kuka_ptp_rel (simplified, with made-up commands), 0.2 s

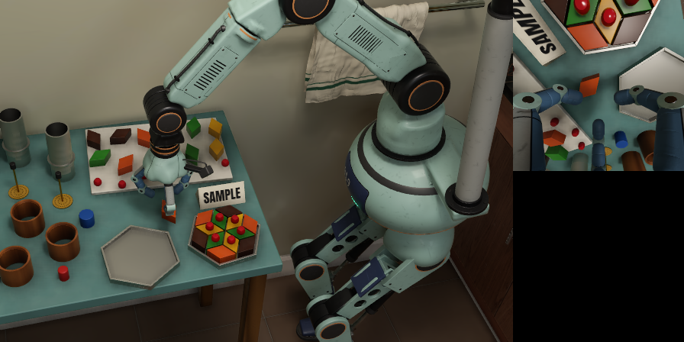R joints -4 34 97 -1 40 -27, 505 42 69, 1 0 -100, 85 53 1, 46, tips 0 -31 133, 27 16 133, -27 16 133. Torso joints 250. Base. Camera 638 1125 1248, -21 -68 -70, -97 22 8

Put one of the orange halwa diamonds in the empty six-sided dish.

PTP_REL {A1 1.36, A2 1.23, A3 1.63, A4 0.43, A5 -2.99, A6 5.09}
